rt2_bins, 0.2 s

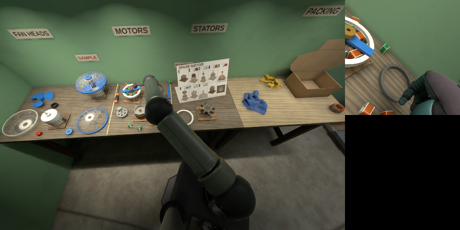R 577 539 139, 3 -7 -100, 87 49 -1, 13, tips 15 27 124, 15 67 126, 6 43 74, -10 40 66, -21 39 60. Base. Camera 7 180 873, 49 17 -85, 33 -94 0

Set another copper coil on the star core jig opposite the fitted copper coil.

0 128 134 105 134 132 129 219 128 128 128 128 128 128 128 128 128 128 128 128 128 128 128 128 128 128
